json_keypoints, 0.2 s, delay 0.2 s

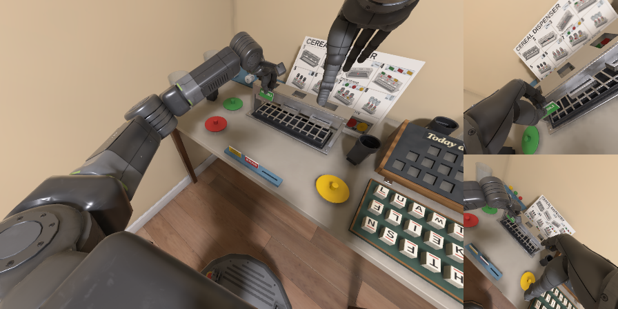R 437 13 384, 0 0 -100, 100 0 0, 96, tips 15 -12 123, 21 106 124, 4 106 125, -13 107 122, -28 104 102. L 696 184 175, 16 1 -99, -95 26 -15, 0, tips 15 -42 124, 24 -54 125, 6 -54 125, -10 -42 56, -22 -42 51. Base. Head 26 48. Camera 106 35 546, 54 29 -79, 43 -90 -4
{"right": {"points": [436.3, 13.6, 503.8, 378.6, 13.4, 383.7, 494.6, 13.4, 384.0], "thumb": [14.9, -12.0, 123.1], "index": [21.1, 105.7, 124.2], "middle": [3.9, 106.3, 125.3], "ring": [-12.6, 106.7, 121.6], "little": [-28.2, 104.4, 102.2]}, "left": {"points": [676.4, 182.7, 293.7, 686.5, 186.6, 173.8, 705.5, 181.4, 176.9], "thumb": [15.2, -41.8, 123.7], "index": [24.1, -53.8, 125.4], "middle": [6.3, -53.9, 124.8], "ring": [-10.1, -42.3, 56.2], "little": [-21.8, -41.6, 51.2]}, "base": [0.0, 0.0, 0.000], "head": [0.449, 0.832]}

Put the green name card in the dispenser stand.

{"right": {"points": [436.7, 13.4, 503.3, 378.8, 13.3, 383.3, 494.8, 13.3, 383.4]}, "left": {"points": [705.3, 194.7, 290.4, 715.8, 199.9, 170.5, 734.8, 194.6, 173.6], "thumb": [22.3, -85.9, 93.7], "index": [17.7, -29.9, 111.8], "middle": [4.1, -32.9, 110.6], "ring": [-10.5, -41.8, 56.6], "little": [-21.1, -40.8, 51.9]}}
